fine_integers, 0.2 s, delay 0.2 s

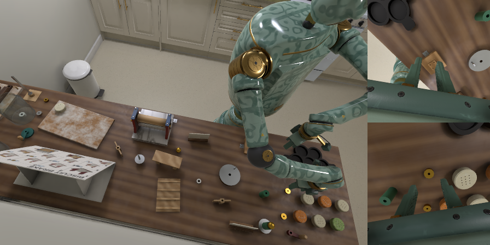R 492 -122 92, -1 -2 -100, 61 79 -2, 46. L 320 -89 208, -1 0 -100, -1 -100 0, 28. Base. Camera 358 -734 1014, -39 30 -87, 50 87 8
49161,-12228,9240,-10073,-29695,291,4613,31996,-8924,20841,31410,-108,-153,2788,0,0,0

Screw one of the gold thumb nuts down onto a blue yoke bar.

49221,-12167,8640,-9758,-29862,257,4613,31973,-8948,20840,31411,-107,-154,2788,-2,4,0
